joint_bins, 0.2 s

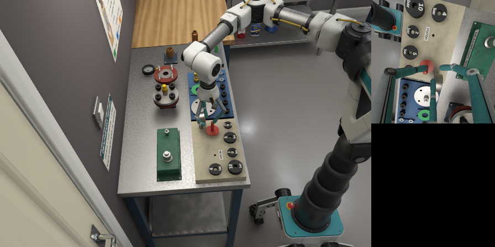R joints 89 48 -93 97 -92 85 -114, 515 -184 150, 0 0 -100, 96 -29 0, 36, tips 0 -24 199, 21 12 200, -21 12 200. Torso joints 444. Base. Camera 565 633 1145, 3 -63 -78, -100 2 -6

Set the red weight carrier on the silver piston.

123 135 126 133 124 124 129 52 128 128 128 128 128 128 128 128 128 128 128 128 128
